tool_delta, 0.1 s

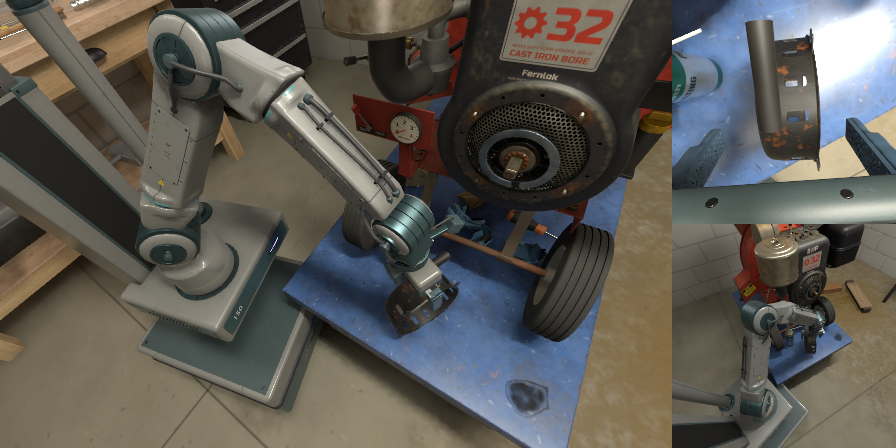R 75 582 286, 14 99 8, 48 0 -88, 110. Base. Camera 775, -12 78 61, 99 15 0

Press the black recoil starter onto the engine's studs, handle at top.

R501500501500500500501 B500500500
